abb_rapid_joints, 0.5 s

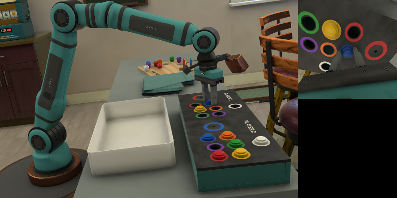R joints 29 20 88 0 72 -49, 748 -387 826, 0 0 -100, -35 94 0, 33. Base. Camera 393 -1473 1238, 11 94 -32, 98 -16 -12
MoveAbsJ [29.3,20.4,87.6,-0.2,71.7,-49.5], vmax, fine, tool0;
g_MoveTo 33.0;
Set_base [0.0,0.0,0.0];

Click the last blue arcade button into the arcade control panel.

MoveAbsJ [29.3,20.4,87.2,-0.2,72.2,-49.5], vmax, fine, tool0;
g_MoveTo 44.0;
